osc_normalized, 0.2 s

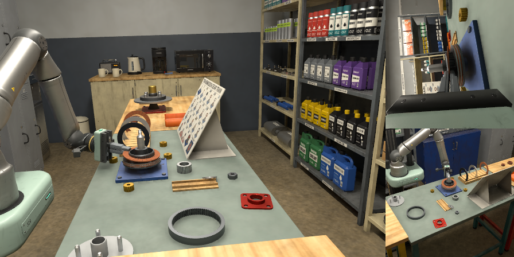R 348 327 891, 90 -42 -12, -11 5 -99, 2. Base. Camera 474 -727 1247, 10 96 -26, 99 -11 -3

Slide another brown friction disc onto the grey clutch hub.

[0.001, 0.000, -0.003, 0.000, 0.000, 0.000, 0.69, 0.000, 0.000, 0.000]
